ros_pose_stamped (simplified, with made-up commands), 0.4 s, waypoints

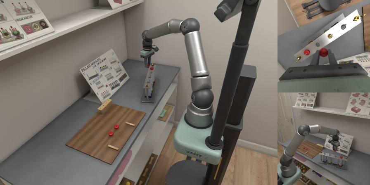R 493 -300 1038, 0 1 -100, 26 97 1, 28. Camera -29 874 1671, 38 -73 -57, -90 -43 -5
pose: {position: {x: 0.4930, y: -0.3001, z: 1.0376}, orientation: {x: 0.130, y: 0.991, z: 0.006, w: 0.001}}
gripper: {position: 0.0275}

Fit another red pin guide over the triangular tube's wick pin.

pose: {position: {x: 0.4915, y: -0.3280, z: 1.0314}, orientation: {x: 0.130, y: 0.991, z: 0.003, w: 0.001}}
gripper: {position: 0.0000}
